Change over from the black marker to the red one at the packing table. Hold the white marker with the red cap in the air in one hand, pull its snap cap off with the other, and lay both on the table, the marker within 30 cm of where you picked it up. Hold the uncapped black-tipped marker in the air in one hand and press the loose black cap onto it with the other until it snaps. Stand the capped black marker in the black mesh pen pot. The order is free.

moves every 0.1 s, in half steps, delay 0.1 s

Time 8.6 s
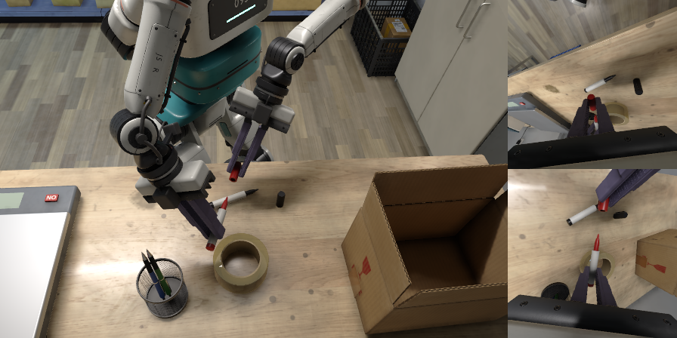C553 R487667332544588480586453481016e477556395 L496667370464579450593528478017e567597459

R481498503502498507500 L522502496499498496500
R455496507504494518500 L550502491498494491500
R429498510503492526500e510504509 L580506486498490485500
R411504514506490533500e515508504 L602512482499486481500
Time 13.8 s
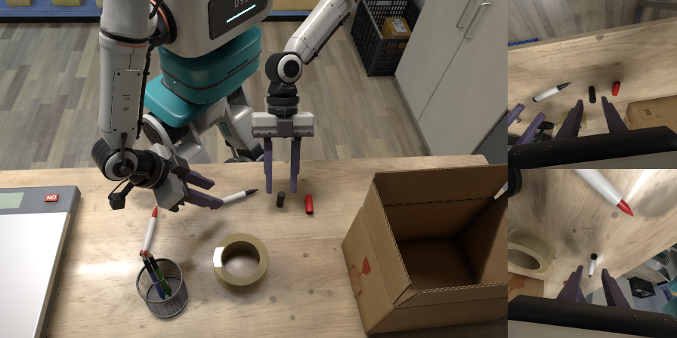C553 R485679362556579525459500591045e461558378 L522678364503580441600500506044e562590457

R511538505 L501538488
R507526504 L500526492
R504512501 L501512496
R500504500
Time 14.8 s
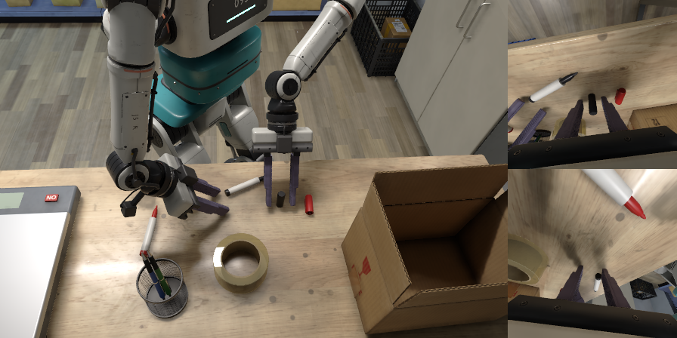C553 R487686363556579525459500591045e462564372 L522685361503581441600500506038e561596454

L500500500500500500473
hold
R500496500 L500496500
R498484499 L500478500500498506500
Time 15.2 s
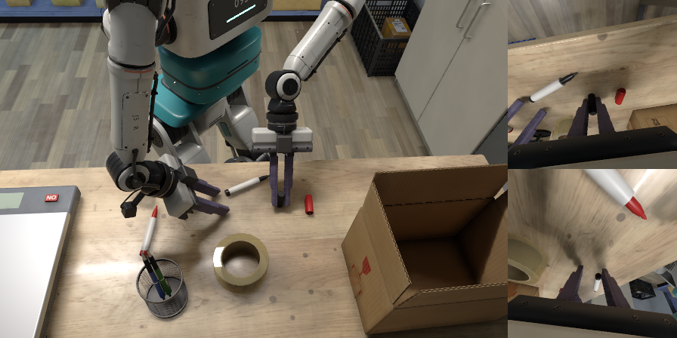C553 R487686363556579526458500591045e462564372 L522685361503581441600500506017e561596454

R494470498 L502456501500496515500
R497464503499500502500 L502446501501492533500
R502466509499498504500 L502446501505488551500
R506472510499496504500 L504452499504486561500
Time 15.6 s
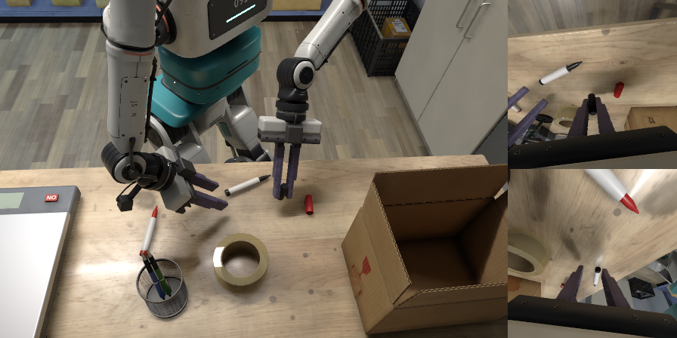C553 R487680363555579526458500591045e463560376 L522676361492581442598518511017e566595458

R507478512497496503500 L503458497503484565500
R509486513497496503500 L503466497505484566500
R513490514499496504500e524494527 L505468497505484566500
R513494514499498504500e532498527 L505472497503484565500
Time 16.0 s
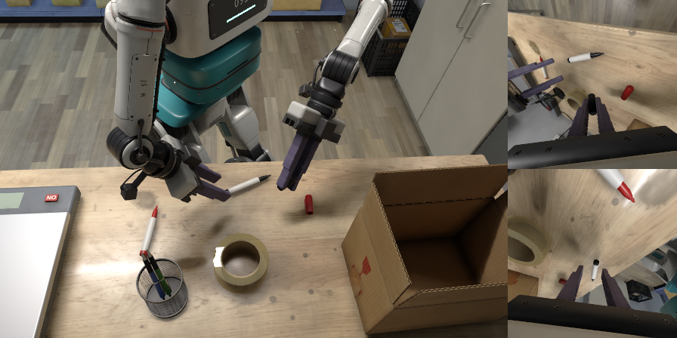C553 R488676366552581526455501589045e466556384 L523667361461572442576561524017e578607467

R512498516499498504500e533502525 L507474496504484563500
R514502516499496504500e532506521 L507478496505484559500
R515508514e533510517 L507482498504486555500
R515516512499498502500e540518513 L507484498502488546500
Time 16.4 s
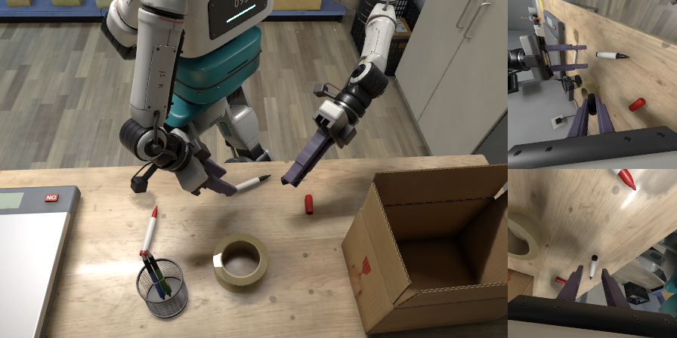C553 R492676369549583526453500589045e473556389 L525661360439550438537587534017e583624474

R515524512e545526508 L505486497502492538500
R514536510e548536498 L502492499501496521500
R512542507e544542489 L500500500500498506500
R509536505e536536491
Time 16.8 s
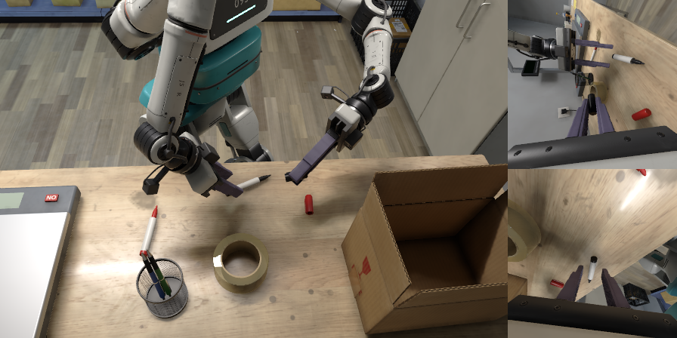C553 R495682372548584526453499588045e483562391 L526659360433536435515592536017e583635477

R505526503498500499500e524526496 L498500499
Re513512499
hold
R500500500
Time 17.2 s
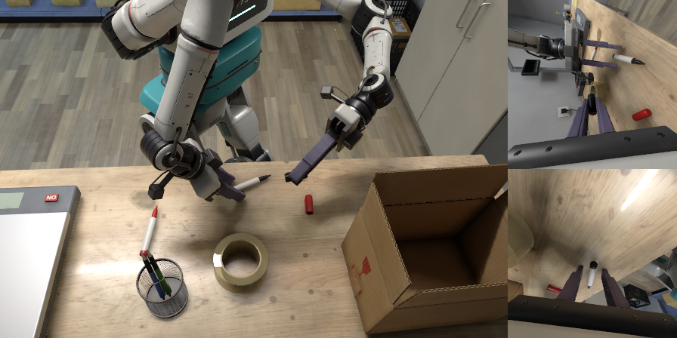C553 R496686372548584526453500588045e488568389 L526659360433536435515592536017e583635478

hold
R500500500500500500460
R500500500500500500460
R500500500500500500460
hold
R500500500500500500460
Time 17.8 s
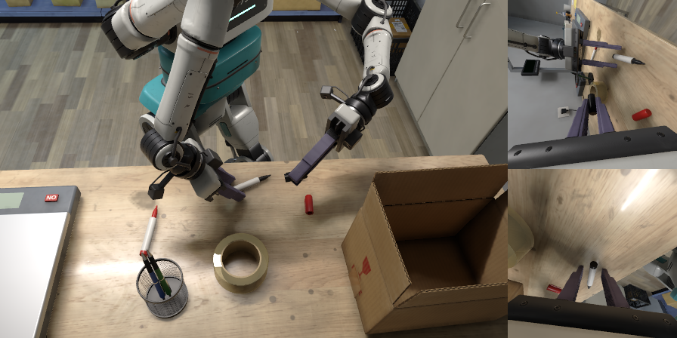C553 R496687372548584526453500588032e488568389 L526659360433536435515592536017e583635477

R500500500500500500479
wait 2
R498496499
R497476497502502501500 L498502499
R490452489503506497500 L492502500
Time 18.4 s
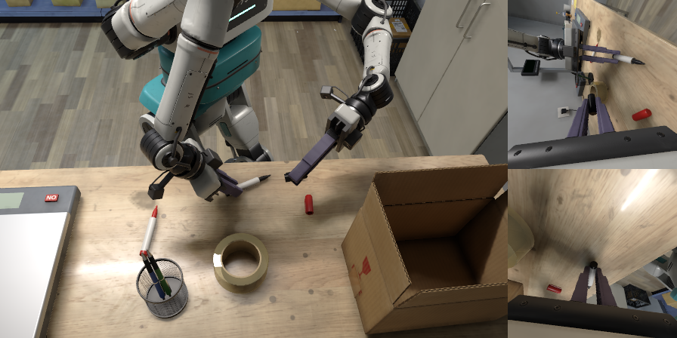C553 R496686372548584526453500588015e488568389 L526659360433536435515592536017e583635477

R471436469506518491500 L476508498
R451432452514530485500 L460514494
R445450442517536482500 L455518492
R453472442515536483500 L458516495
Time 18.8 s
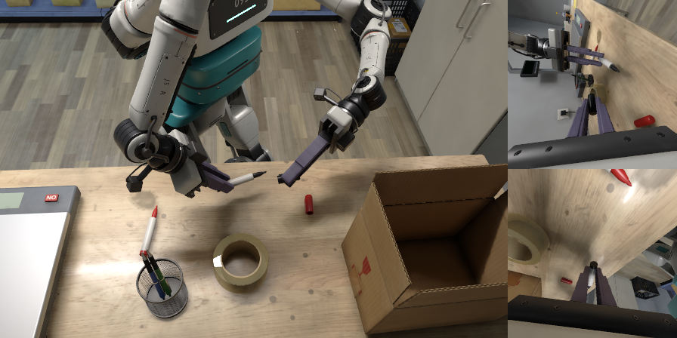C553 R490674366557579523465498594015e480562388 L521661359433536435515592536017e582635476

R476486458511528489500 L468512498
R496492476506516493500 L480508499
R505496489503508497500 L492502500
L498500499
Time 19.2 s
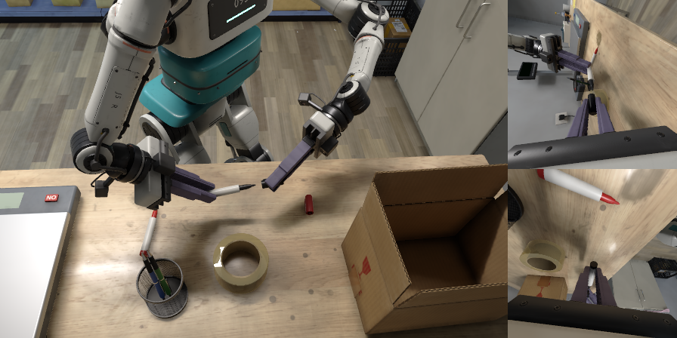C553 R484669357568571517484492598015e470562379 L514664358433536435515592536017e580636474

hold
hold
L500500500
R504500501 L496502499
R510500503 L493502496500502500500
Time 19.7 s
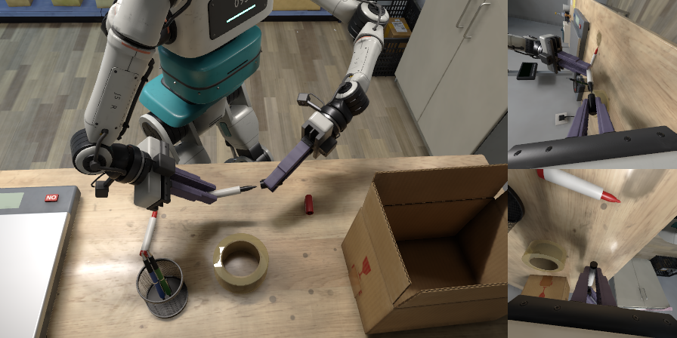C553 R484669356569571516486491599015e470562378 L513664358433536435515592536017e580636474

R512498503 L491502495
R512498503 L490502497
R510498503 L490502499
R510498501 L490502499
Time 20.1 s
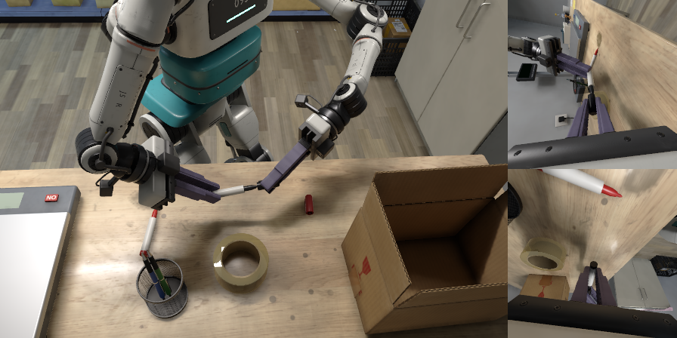C553 R486669357569571516486491599015e471562380 L511664357432536436515592536017e579637472

R514496502501500498500e497494505 L485502500
R517496505 L480504499
R521494506 L473504501501502502500
R525494507 L467504501
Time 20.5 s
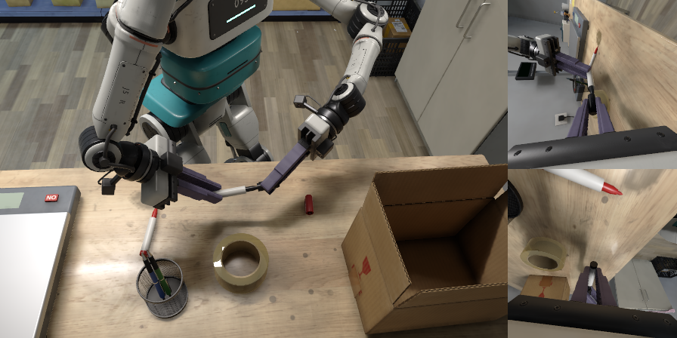C553 R487669357567572515487491599015e471561381 L512664357434537435515592536017e580636472

R527492507501498490500 L463504500
R531492508 L456504501501508504500
R533490509 L452506502
R537490510504496486500 L449506503
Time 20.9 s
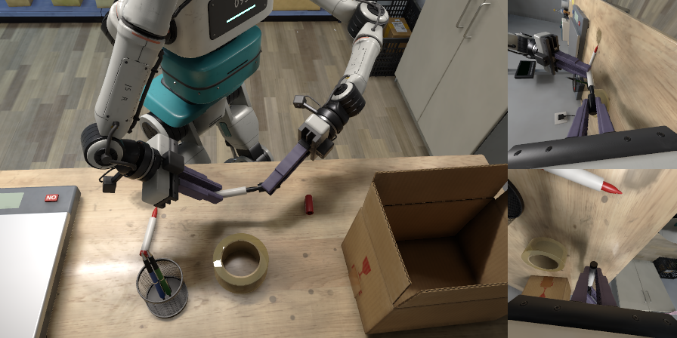C553 R487669356567573514488492599015e472560382 L512665357434537434515592537017e580636472

R500500500500500500500 L500500500500500500500
hold
hold
hold
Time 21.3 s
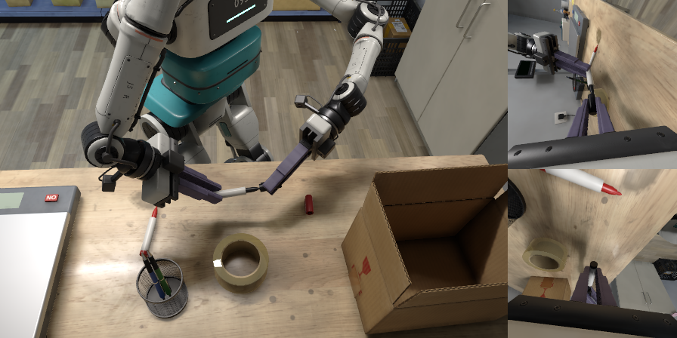C553 R487669356566574514488492599015e473560383 L513664357434537434515592537017e580636472

hold
hold
R497500503501498496500 L497498505499504502500
R495500505502496492500 L494498509501506502500
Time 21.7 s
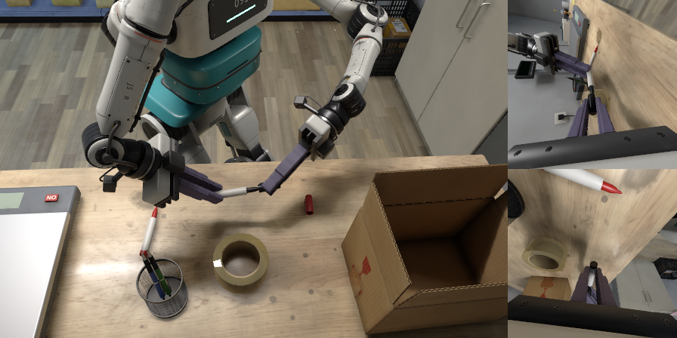C553 R487669356566574514488492599015e473560383 L512665356434537434515592537017e579636472

R499500502502496494500 L492500506501504502500
R504498501 L491502502
R508498502 L492502500
R510498503 L492502498
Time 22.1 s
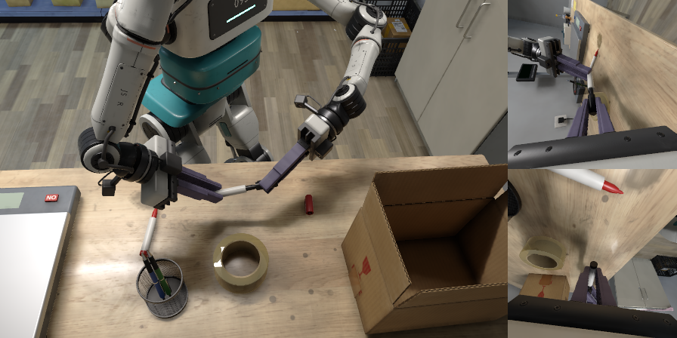C553 R487669357569571516486492599015e471561380 L511664358432536437514592537017e579637472

R510498501 L490502497
R508498502 L490502497
R506500502
R502500501
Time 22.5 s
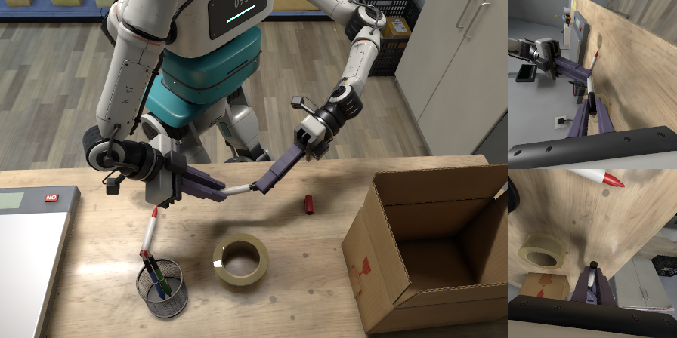C553 R489668357569571516486492599015e472561382 L509665357431536437514592537017e578638471

hold
hold
R504500501 L496500499
R508498502501500498500 L492502498
R510498503 L490502499500502500500
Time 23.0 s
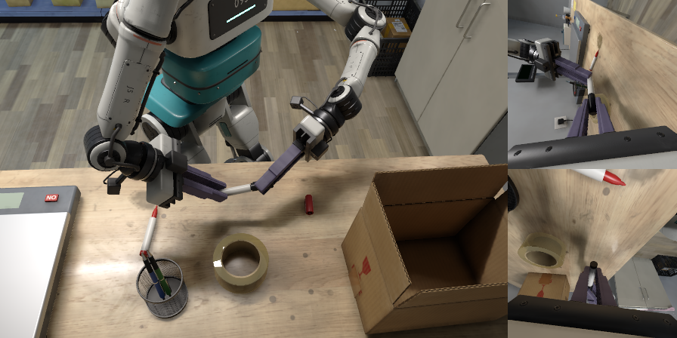C553 R490668357569571515486492599015e472561382 L509665357432536436514592537017e578637471

R513496506501498496500 L484502500
R515496504 L479502501499504502500
R519494505502498494500 L475502500
R521494506502498492500 L473504501
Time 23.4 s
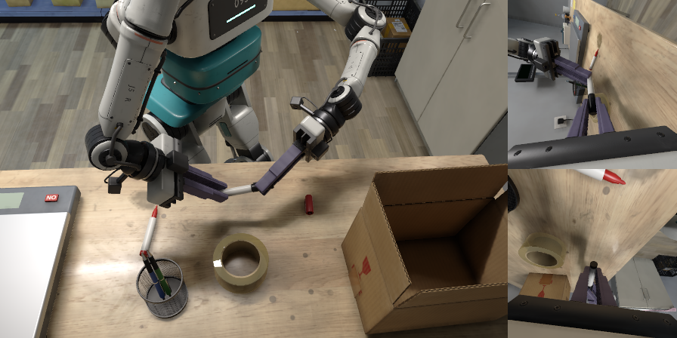C553 R490668357569571515487492599015e472560382 L509665357432536436515592536017e578638471

R523494508 L468504502
L469504500501506502500
hold
hold
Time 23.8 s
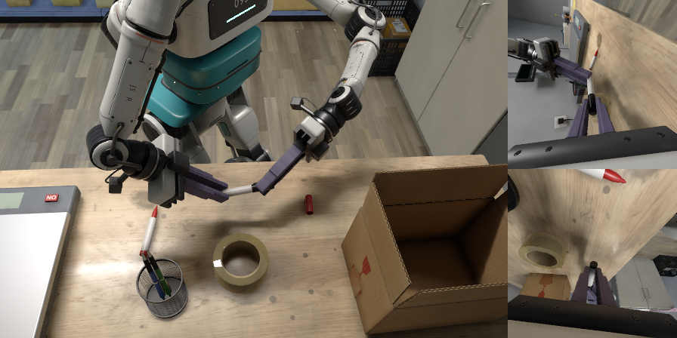C553 R490668357569571514488492599015e473560383 L509665357432536437515592536017e578638471

hold
R511496507502496494500 L478500504499502502500
R503498505501496496500 L486500505500500500500
R497500503 L495498503
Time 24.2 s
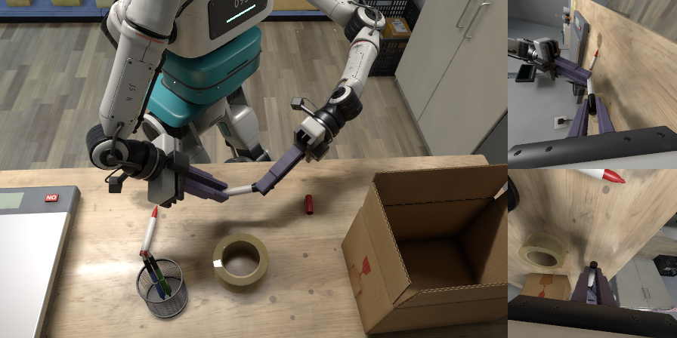C553 R490668357568571515487491599015e473560383 L509665357432536436515592536017e578638471

R494502500501498498500 L502498501
R494502500
L506498500
hold
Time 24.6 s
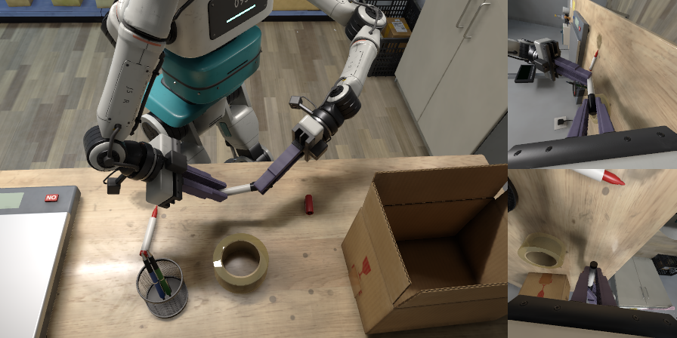C553 R489668357569571515487491599015e472561382 L508665357432537437515592537017e578637471

hold
L500500500500500500500
hold
hold
hold
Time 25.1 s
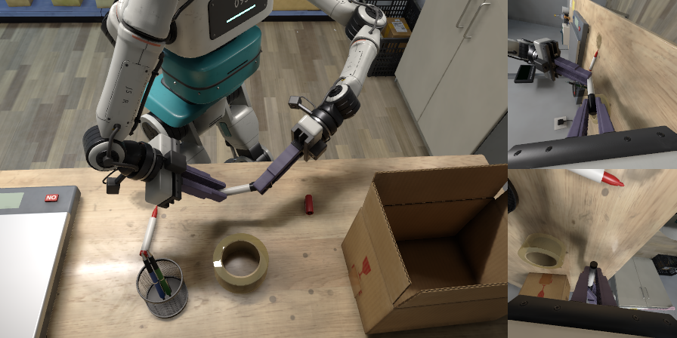C553 R489668357569571515487491599015e472561381 L508665357432537437515592537017e578637471

L500500500500500500500
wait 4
L500500500500500500527
hold
hold
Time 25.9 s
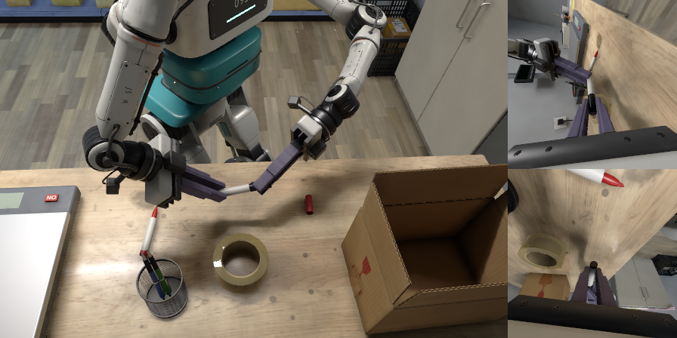C553 R489668357569571516487491599015e472561381 L508665357432537436515592537017e578637471

hold
hold
hold
Re492494500
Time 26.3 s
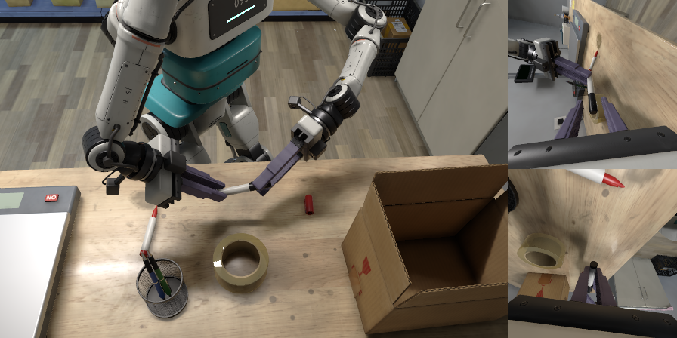C553 R489668357569571516486491599015e472561381 L508665357432537436515592537044e578637471

Re473486499
Re459480497 L500500500
R493494496499500504500 L509494506
R481480485499500512500 L526486517499502502500
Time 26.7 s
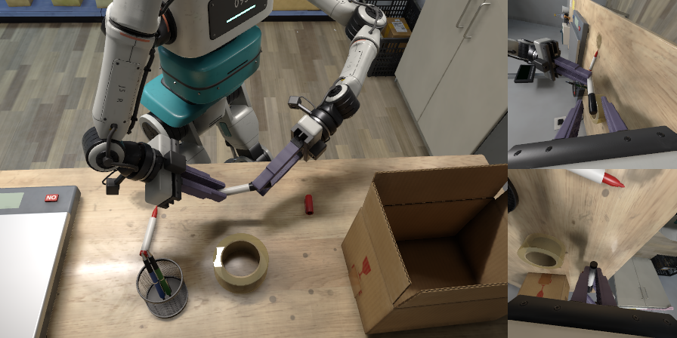C553 R489668357569571516486491599015e467558381 L508665357432537436515592537044e578637471

R470466471496500524500 L538478527
R465454453493498542500 L540474529
R463446438491498558500 L535472526500498500500
R465446431491498564500e578522564 L530474518
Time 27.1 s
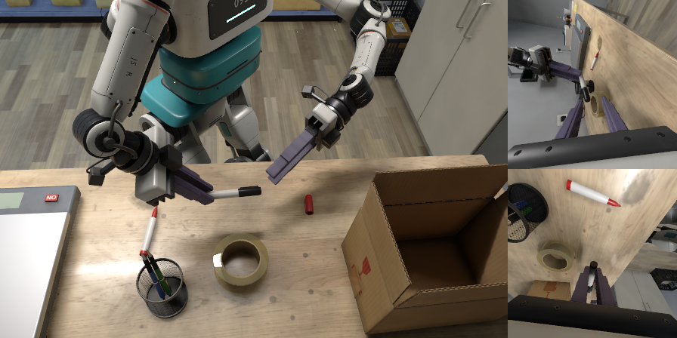C553 R482660349549586513487492599015e473556391 L516660363432536437515592536044e582636477

R467448429489498565500e566532540 L527474514
R470448428489498565500e562544523 L522476512
R474448429489498565500e546540506 L522478512
R475450429489500565500e528532489 L520480510
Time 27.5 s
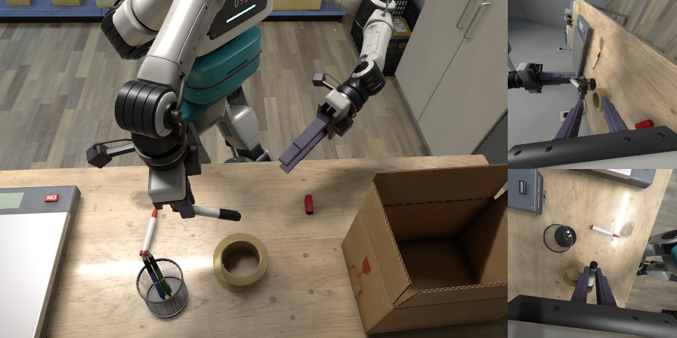C553 R475648334501600507489493599015e489563400 L521655366432536436515592536044e586633482

R474450429487500565500e529542477 L517480507
R474450427487498565500e534562466 L515480506
R477452430489498565500 L517480505500498500500
R481456433489498563500 L515482504
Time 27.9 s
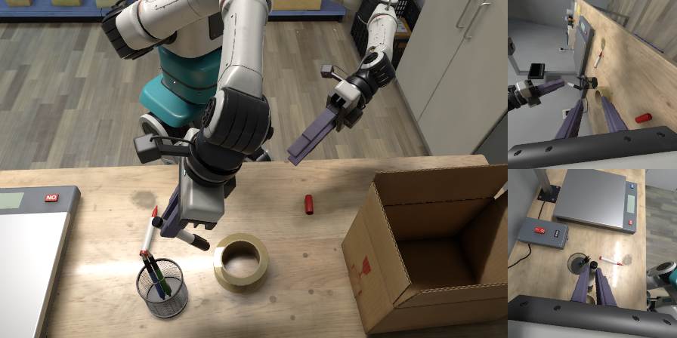C553 R469636318453588498491497600015e496573396 L525650368432536436514592536044e587631484

R482464437491498558500 L512484503
R485476448493498550500 L510488503
R490490460494498538500 L508490500
R494506476496498524500 L506492502
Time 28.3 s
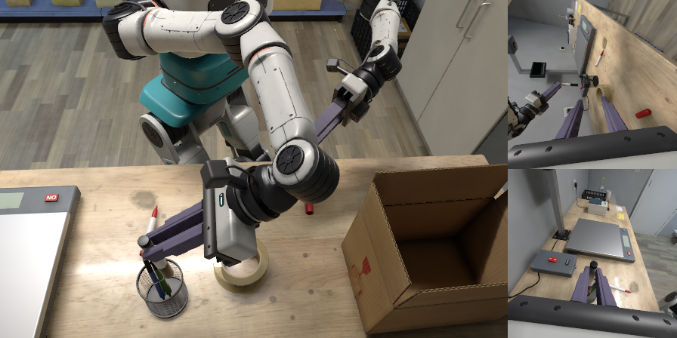C553 R466629306422562493490499600015e500590384 L528647368433536436514592537044e588629485

R495512486499498512500
R497506495498500506500
hold
hold
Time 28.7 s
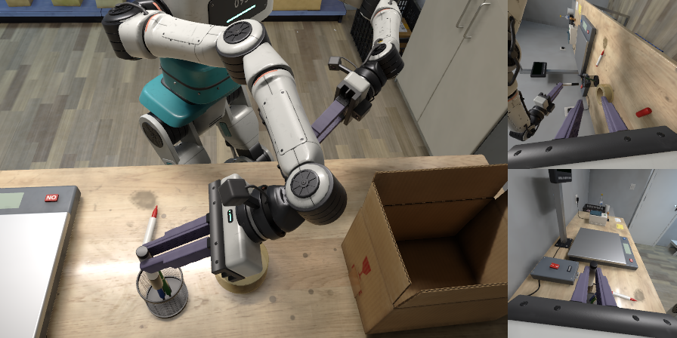C553 R465631303416554492490500599015e500596381 L529646369433536435514592537044e588629485

R501520498 L500500500
R501540496498500499500
R501556496
R502562499e506522502
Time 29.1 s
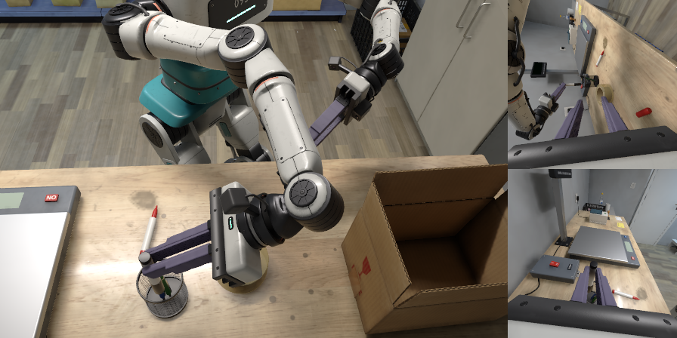C553 R465636303416554491490501599015e501599381 L529646369433536436514592537044e588629485

R500566500e504522499
R500566500
R502560501
R500552500
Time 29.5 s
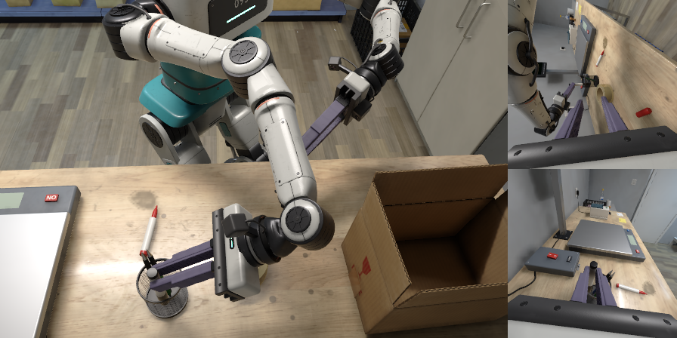C553 R465651303416554491490501600015e502605381 L529646369433536436514592537044e588629485

R500542500
R500536500
R500526500
R500518500
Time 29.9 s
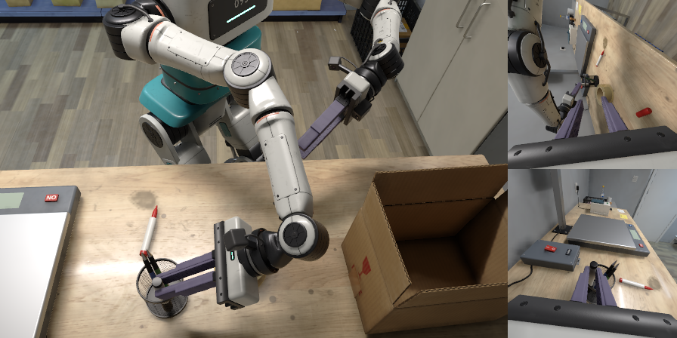C553 R465660303416554491490501600015e502610380 L529646369433536436514592537044e588629485

hold
R500502500
hold
hold
R500502500500500500513
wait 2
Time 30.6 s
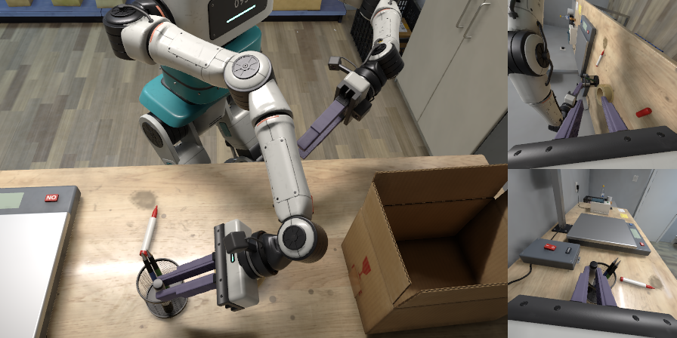C553 R465661303416554491490501599015e502611380 L529646369433536436514592537044e588629485

hold
hold
hold
R504490501
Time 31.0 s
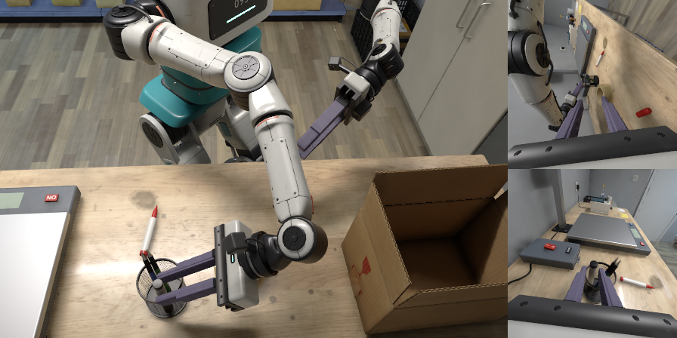C553 R465662303416554491490501599028e503611380 L529646369433536436514592537044e588629485

R514474502
R526452503
R536434504
R536428504500500500522
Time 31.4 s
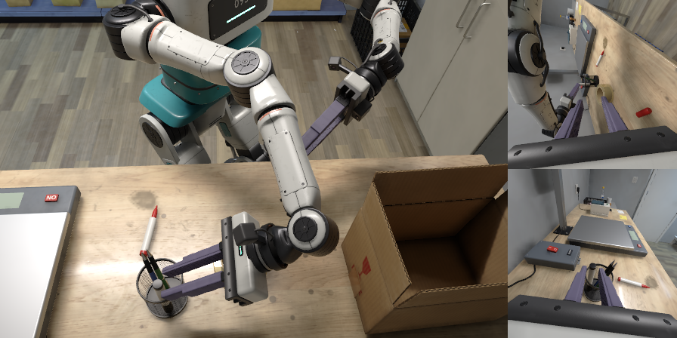C553 R470654303416554491490501599028e502609380 L529646369433536436514592537044e588629485

R532436504
R526450505
R518466503
R510480501
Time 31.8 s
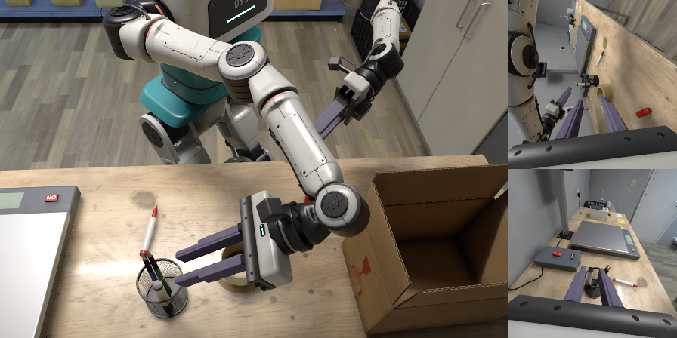C553 R476641304417554491490501599041e500605378 L529646369433536436514592537044e588629485

R504492499
hold
hold
hold
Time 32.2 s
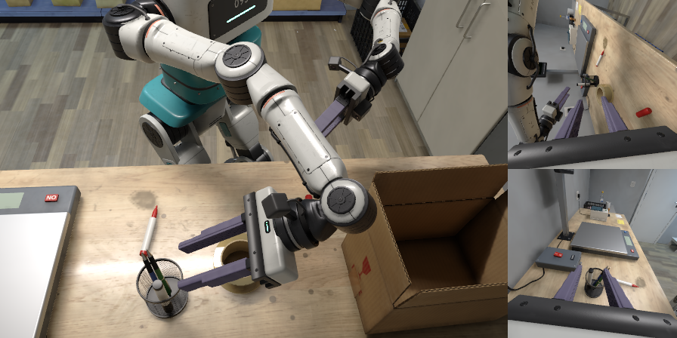C553 R477639304416554491490501599050e499604377 L529646369433536436514592537044e588629485

hold
hold
hold
hold
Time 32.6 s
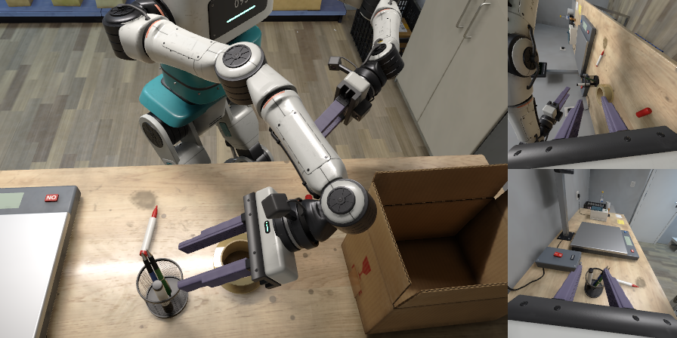C553 R477640304416554491490501599050e499604377 L529646369433536436514592537044e588629485

hold
hold
hold
hold
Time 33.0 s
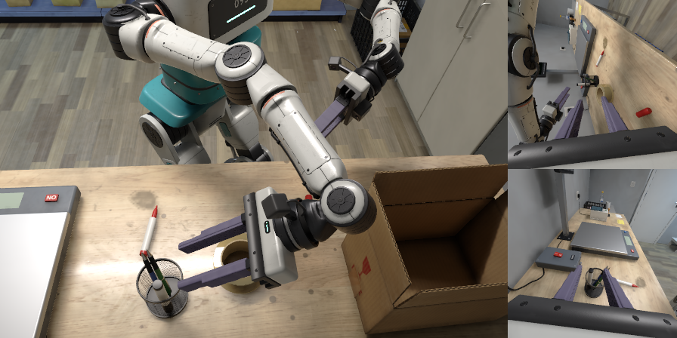C553 R477640304416554491490501599050e499604377 L529646369433536436514592537044e588629485

hold
hold
hold
hold
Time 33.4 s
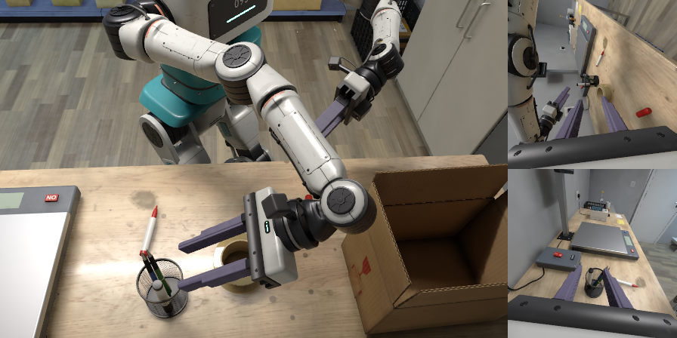C553 R477640304416554491490501599050e499604377 L529646369433536436514592537044e588629485

done
